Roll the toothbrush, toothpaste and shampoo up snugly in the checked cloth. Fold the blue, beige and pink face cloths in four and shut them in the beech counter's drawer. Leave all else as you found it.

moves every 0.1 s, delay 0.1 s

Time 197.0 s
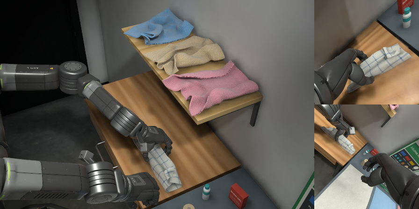C542 R483699379500600500580500560020t515529624i524564625m506565625r490540566l479539560e405609336 L494737448496600498410495456058t515489624i524417625m506417626r490459566l479461560e420689498

L495495499498500503500e502492500
L495495499498500503500e501492500
L495496499498500503500e501493498
L495496498498500503500m500501500e501494498
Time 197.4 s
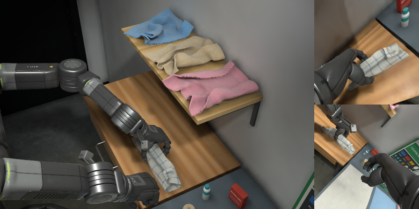C542 R483699379500600500580500560020t515529624i524564625m506565625r490540566l479539560e405609336 L492735448491599496411490456058t515489624i524417625m506416626r490459566l479461560e421686498

L495496498498500503500
L495497498498500504500
L495496499498500504500
L494496498498500504500
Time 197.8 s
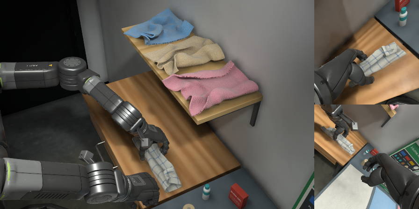C542 R483699379500600500580500560020t515529624i524564625m506565625r490540566l479539560e405609336 L490734447486599493411484456057t515489624i524417625m506417626r490459566l479461560e421684498

L495497499499500503500
L495497499499500503500e501494498
Le501491499
L497498500499499501500
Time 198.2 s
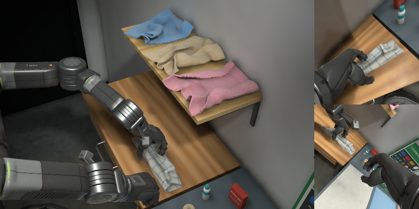C542 R483699379500600500580500560020t515529624i524564625m506565625r490540566l479539560e405609336 L488733446481598491412479457057t515489624i524417625m506417626r490459566l479461560e421683498

hold
hold
hold
Lt500496500i500505500m500505500
L500499501500501501500t500495500
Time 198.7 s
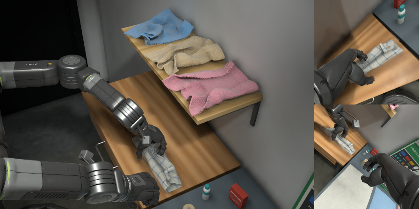C542 R483699379500600500580500560020t515529624i524564625m506565625r490540566l479539560e405609336 L488733445480597490413477456057t515489624i524417625m506417626r490459566l479461560e421682498

L501499501i500505500m500505500
L501499501499500501500t500496500i500505500m500506500
L501498501499500501500t500496500i500505500m500506500
L501499502499500501500t500496500i500505500m500506500
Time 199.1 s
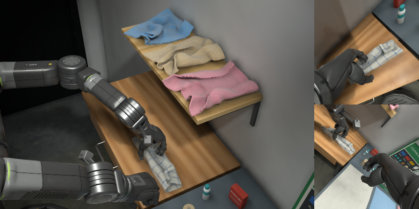C542 R483699379500600500580500560020t515529624i524564625m506565625r490540566l479539560e405609336 L489733446478597490413476457045t515484625i524424625m506425626r490459566l479461560e421682497

L501499502499500501500t500496500i500505500m500506500
L501499502499500502500t499496500i500505500m500506500
L502498501t499496500i500505500m500506500
L502499501499500501500t500495500i500505500m500506500
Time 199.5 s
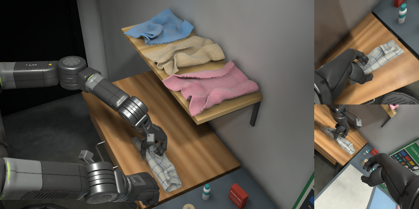C542 R483699379500600500580500560020t515529624i524564625m506565625r490540566l479539560e405609336 L489733446476596488414473457033t515479625i524430625m506432626r490459566l479461560e421682497

L501499501499500501500t500495500i500505500m500506500
L501499502t500495500i500505500m500506500
L501499502500500501500t500495500i500505500m500506500
L501499502499500502500t500495500i500505500m500506500
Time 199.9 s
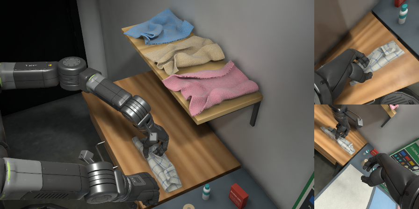C542 R483699379500600500580500560020t515529624i524564625m506565625r490540566l479539560e405609336 L491733447474596487414471458021t515474625i524436625m506440626r490459566l479461560e421682495

L501499501t500495500i500505500m500506500
L501499502499500501500t500495500i500506500m500506500
L501499502499500501500t500494500i500506500m500506500
L501499502t500494500i500506500m500506500
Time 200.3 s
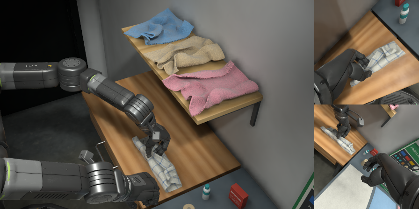C542 R483699379500600500580500560020t515529624i524564625m506565625r490540566l479539560e405609336 L491733447472595486415469458008t515468625i524443626m506447626r490459566l479461560e422682494

L501499501500500501500t500494500i500506500m500506499
Lt500494499i500506499
Lt500494499i500507498
Lt500493500
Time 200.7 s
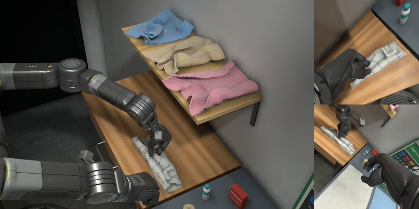C542 R483699379500600500580500560020t515529624i524564625m506565625r490540566l479539560e405609336 L492733447470595486415467458000t515462625i524450625m506452626r490459566l479461560e422682493

hold
Lt500493498i498502500m500505498
Lt501487495i497505498m499508496r500500498l501500498
Lt501482493i496508497m499510495r500500497l501500497
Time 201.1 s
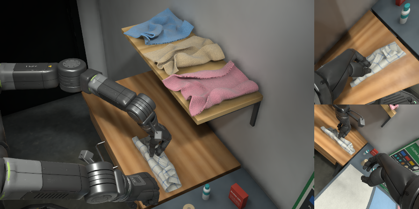C542 R483699379500600500580500560020t515529624i524564625m506565625r490540566l479539560e405609336 L492733448471595486415467458000t515461626i524451625m507451627r490459566l479461560e422682493

hold
Lr500500497l501500497
Lr500500497
Ll500500498
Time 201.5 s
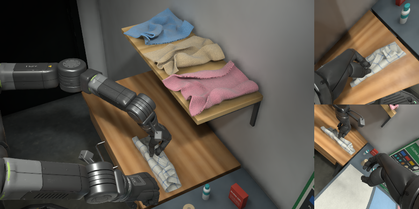C542 R483699379500600500580500560020t515529624i524564625m506565625r490540566l479539560e405609336 L492733448471595486415467458000t515461625i523452625m508452626r490460562l479461556e422682493

Lr500500497l500500498
Ll500500498
L498498500500500499500r500499497l500499498
L498498500501500497500l500499498
